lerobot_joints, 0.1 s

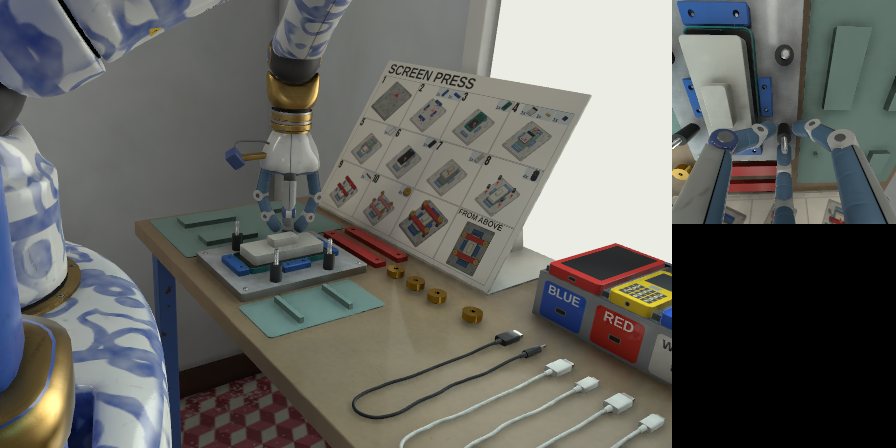R joints -91 -61 -120 102 -63 57 12, 384 -353 35, 2 -1 -100, 97 -26 3, 23, tips 0 -19 147, 17 10 147, -17 10 147. Torso joints 526. Base. Camera -441 -117 359, 88 -33 -35, -33 -94 6
{"j1.pos": -90.8, "j2.pos": -60.9, "j3.pos": -119.9, "j4.pos": 101.6, "j5.pos": -63.1, "j6.pos": 56.9, "j7.pos": 11.8, "grip.pos": 16, "thumb_x.pos": 0.0, "thumb_y.pos": -19.0, "thumb_z.pos": 146.9, "index_x.pos": 17.1, "index_y.pos": 9.6, "index_z.pos": 147.2, "middle_x.pos": -16.9, "middle_y.pos": 9.8, "middle_z.pos": 146.8, "t1.pos": 525.7, "forward.pos": 0.0, "left.pos": 0.0, "turn_left.pos": 0.0}

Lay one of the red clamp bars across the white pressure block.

{"j1.pos": -90.6, "j2.pos": -60.5, "j3.pos": -119.4, "j4.pos": 101.6, "j5.pos": -62.6, "j6.pos": 57.4, "j7.pos": 11.5, "grip.pos": 17, "thumb_x.pos": 0.0, "thumb_y.pos": -18.4, "thumb_z.pos": 146.9, "index_x.pos": 17.5, "index_y.pos": 9.6, "index_z.pos": 147.2, "middle_x.pos": -17.0, "middle_y.pos": 9.7, "middle_z.pos": 146.3, "t1.pos": 525.7, "forward.pos": 0.0, "left.pos": 0.0, "turn_left.pos": 0.0}
